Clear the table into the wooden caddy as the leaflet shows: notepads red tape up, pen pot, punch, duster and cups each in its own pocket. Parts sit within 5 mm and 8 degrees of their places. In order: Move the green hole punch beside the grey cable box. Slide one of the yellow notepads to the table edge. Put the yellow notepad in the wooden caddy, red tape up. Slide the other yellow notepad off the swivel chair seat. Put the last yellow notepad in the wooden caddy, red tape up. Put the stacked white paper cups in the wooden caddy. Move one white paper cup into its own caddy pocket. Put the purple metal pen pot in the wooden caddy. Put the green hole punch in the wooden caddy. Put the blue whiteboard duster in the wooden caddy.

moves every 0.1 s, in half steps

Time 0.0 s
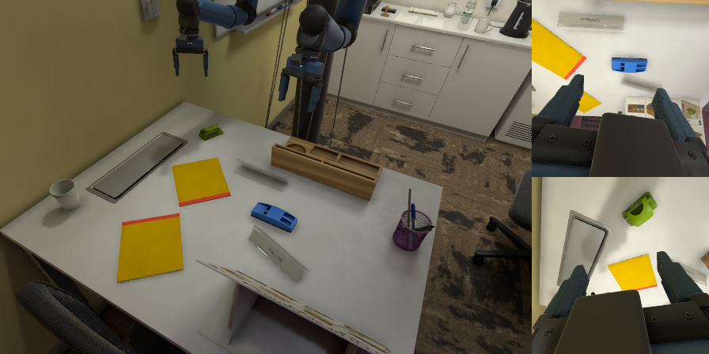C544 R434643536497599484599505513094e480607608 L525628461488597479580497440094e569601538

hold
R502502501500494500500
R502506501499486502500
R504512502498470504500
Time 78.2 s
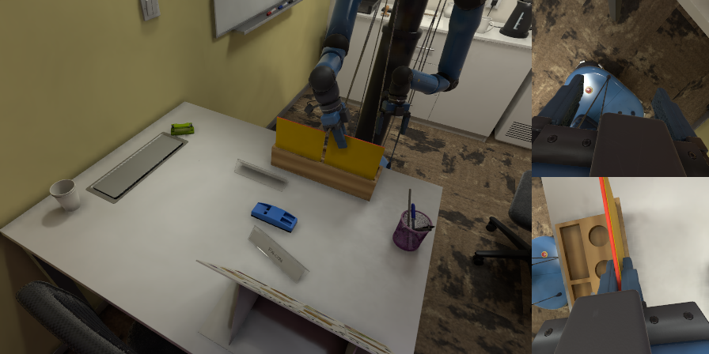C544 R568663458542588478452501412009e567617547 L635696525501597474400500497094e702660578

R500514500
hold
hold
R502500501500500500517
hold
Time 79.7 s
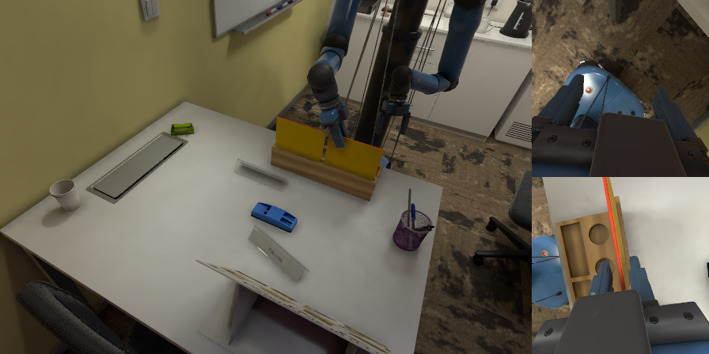C544 R566661458541588478452501412026e566617547 L635696525501597474400500497094e702660578

R472436515
R475438514
R481452511
R490472506501500498500
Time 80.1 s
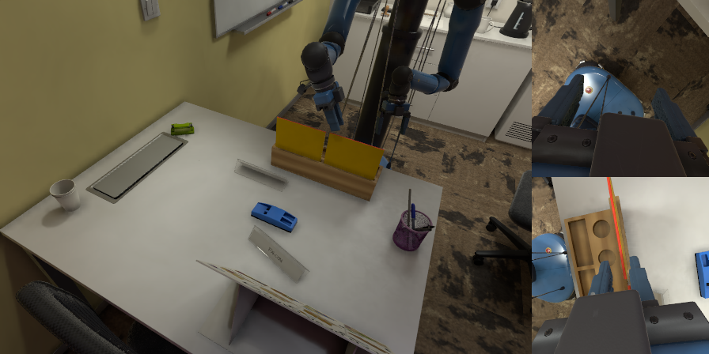C544 R560646462541588478452501412026e563615547 L635696525501597474400500497094e702660578

R496488503
R497496501
hold
hold
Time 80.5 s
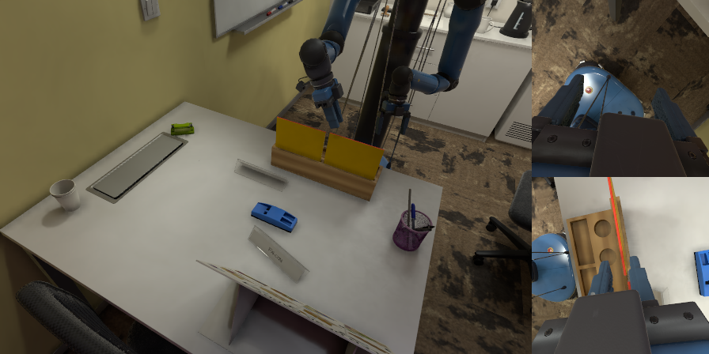C544 R559645462542588478452501412026e562614547 L635696525501597474400500497094e702660578

R485498508499506502540
R463496515498512504540
R435496528495522506540
R409492539492532507540
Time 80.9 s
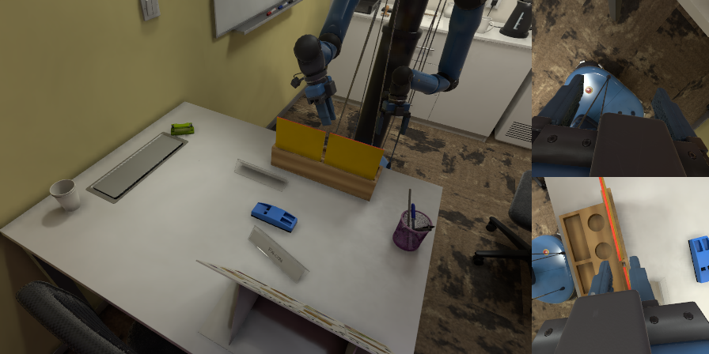C544 R551644465537589472444498417027e559619551 L635696525501597474400500497094e702660578

R392492547492538507540
R389492548490538506540
R390492550488538505538
R392490551488540505500
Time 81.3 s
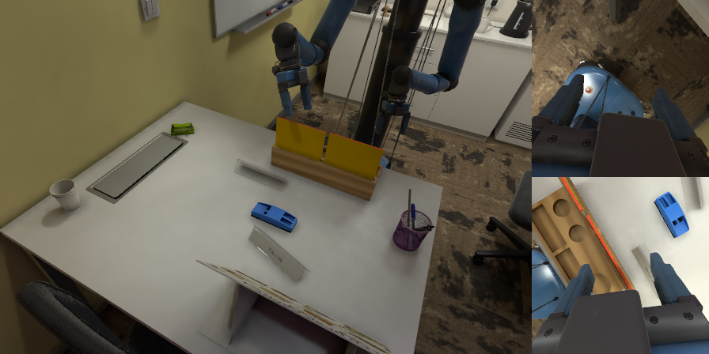C544 R527642477522587457422489438085e552628562 L635696525501597474400500497094e702660578

R396488556488540505500
R402488563488538505500
R405486569488538505500
R409486575488538505500
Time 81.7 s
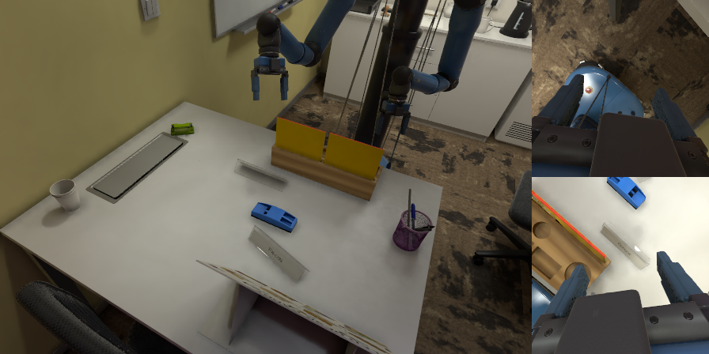C544 R504639491503583445408481466094e546635573 L635696525501597474400500497094e702660578

R415484581488538505500
R420482585487540507500
R423482591486538506500
R426482595486538506500
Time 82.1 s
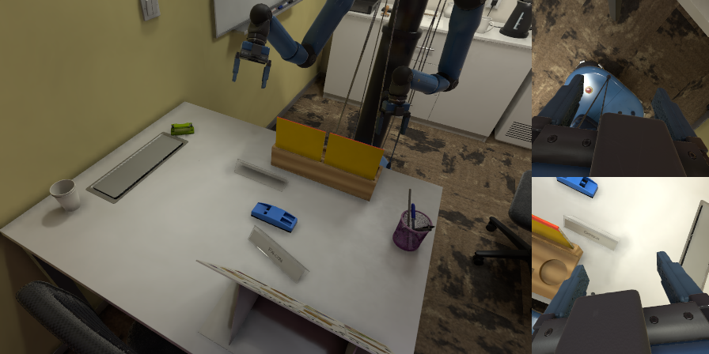C544 R486636510482577439403475497094e544641585 L635696525501597474400500497094e702660578

R429480598486538506500
R435482599484538505500
R456494597487540500500
R485508593490542493500
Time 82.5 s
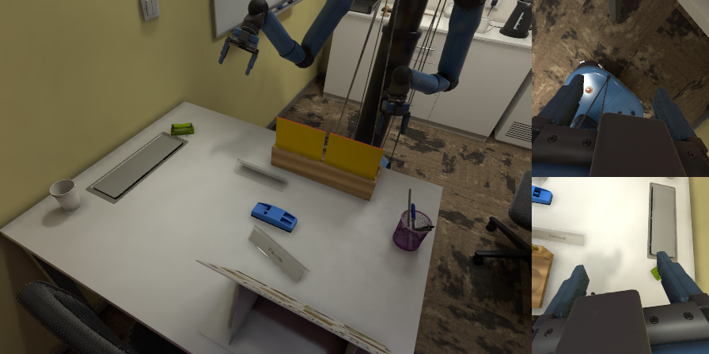C544 R473633532461569439408474529094e546647597 L635696525501597474400500497094e702660578

R521526589495546484500
R551544586498548477500
R567552585500550473500
R573552583500552473500
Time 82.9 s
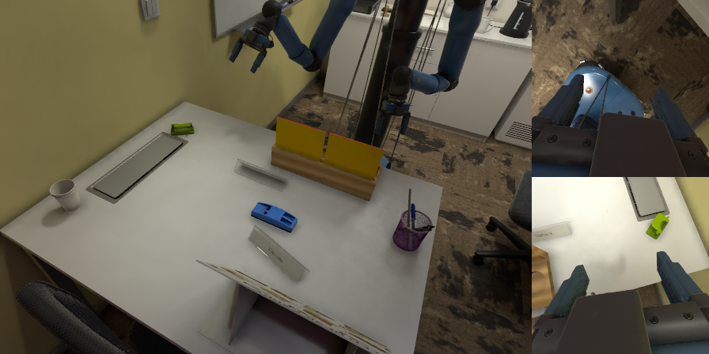C544 R482641552452574453422488561094e558655606 L635696525501597474400500497094e702660578

R573550581499552475500
R570546575499548479500
R553534555499536484500
R532522534500522491500
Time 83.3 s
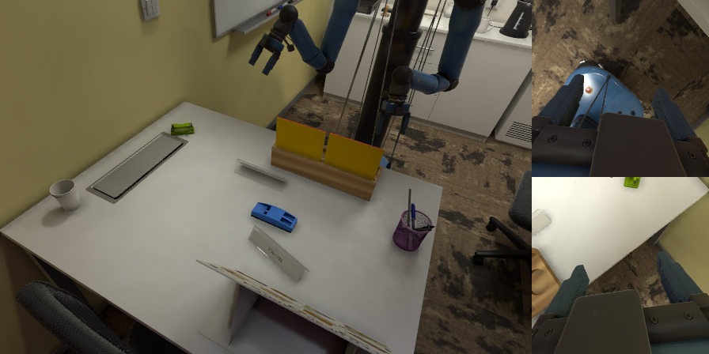C544 R495649567450580468445499583094e573661613 L635696525501597474400500497094e702660578

R516512517500510496500
hold
R501502498501500498500
hold
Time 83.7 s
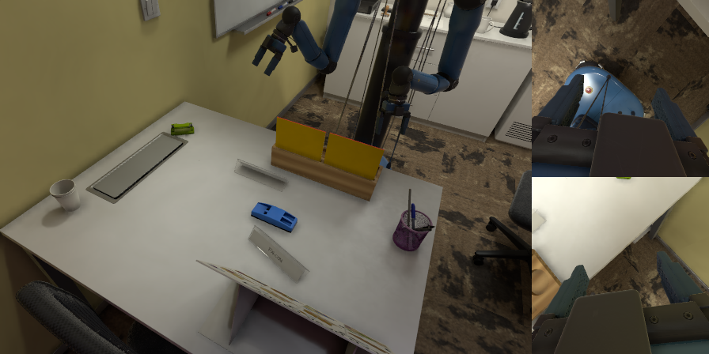C544 R498651570450582471451501587094e575661614 L635696525501597474400500497094e702660578

R500500500
B500497504
B500492510
B501485516
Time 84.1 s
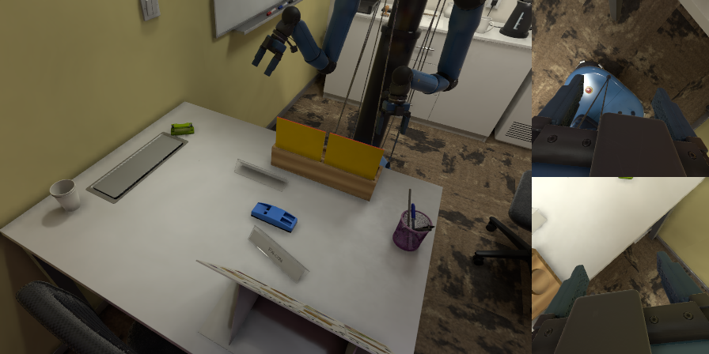C544 R497651569451582470450501586094e574661614 L635696525501597474400500495094e701660580

B502479523
B502474530
B503469536
B503464541
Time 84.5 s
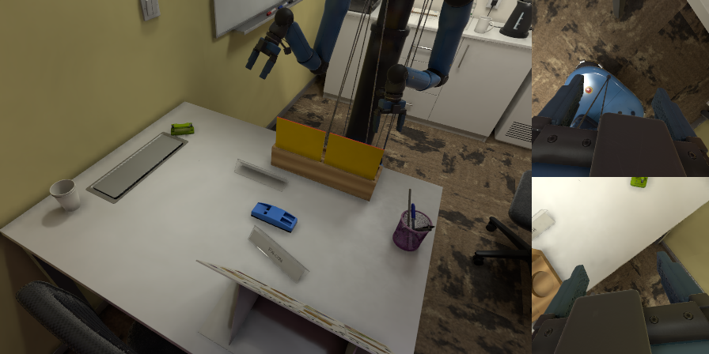C544 R491651560453582466442501582094e564661612 L632696530504597474401500486094e693660589

B504459547
B505455552
B505451556
B505448561
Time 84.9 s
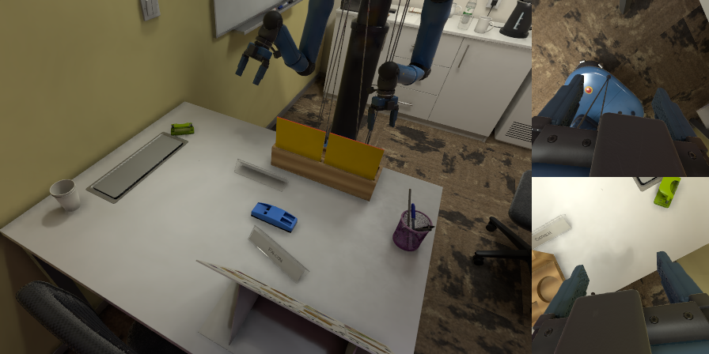C544 R483651544459582459430501571094e546661607 L627696536508597475404500471094e678660605

B506445564
B507443566
B507442568
B507441569
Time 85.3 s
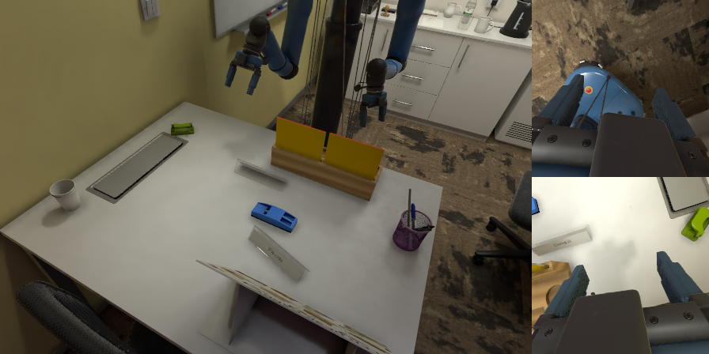C544 R477651522469582452417501555094e526661596 L620696544513597477412500452094e655660621

B507440570
B507439570
B507440569
B507442567
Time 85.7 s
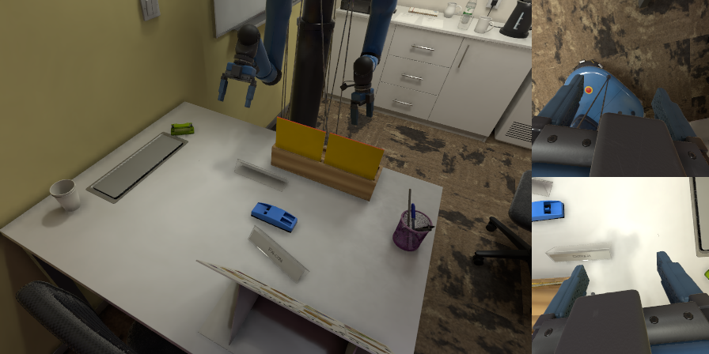C544 R475651500479582446408501539094e507661580 L611696549517597480423500436094e627660632

B507444566
B506446563
B506449559
B505452556
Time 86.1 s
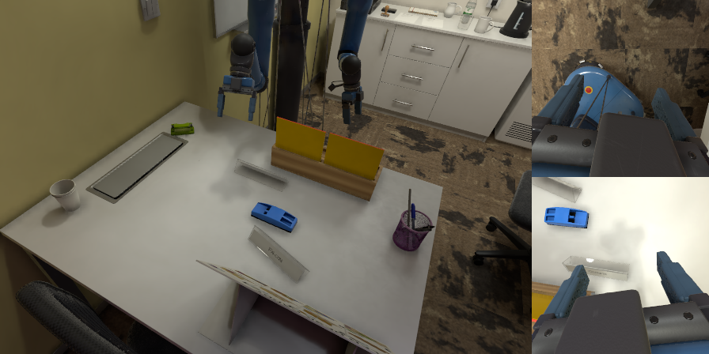C544 R478652474491582443401501517094e493661562 L600696552521597484439500420094e601660637

B504456551
B503461545
B503465540
B503470535
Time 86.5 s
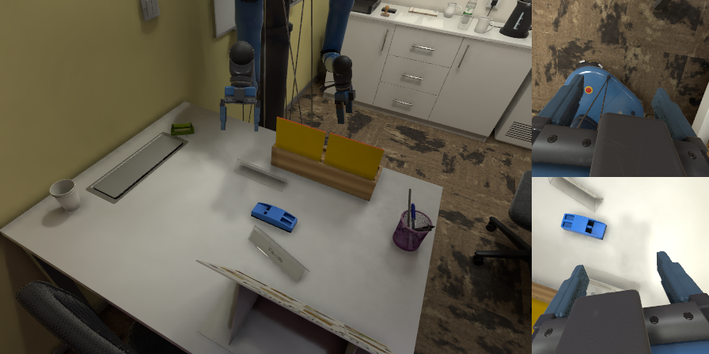C544 R483652458499582443400501503094e485661547 L592696553523596488452500413094e581660638

B502476529
B501482521
B501487515
B501493508
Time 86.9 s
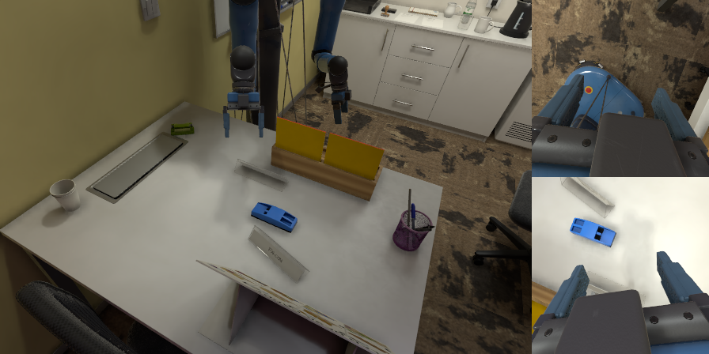C544 R487652451504582443400501495094e483661540 L589696553524597489458500409094e572660637

hold
hold
hold
R500506500e500508500 L500508500e500508500
